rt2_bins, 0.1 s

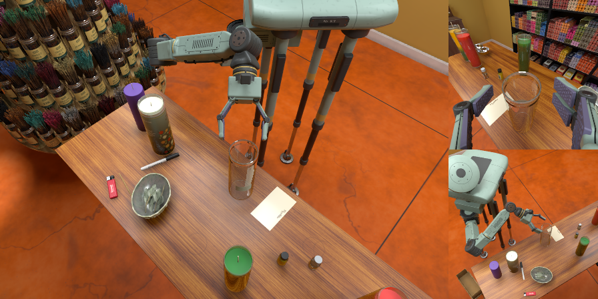R 255 570 237, 5 88 -47, 100 -5 0, 94. Camera 298 1026 840, 1 -57 -82, -100 0 -1

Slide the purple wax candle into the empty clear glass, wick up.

0 140 117 133 128 128 121 55
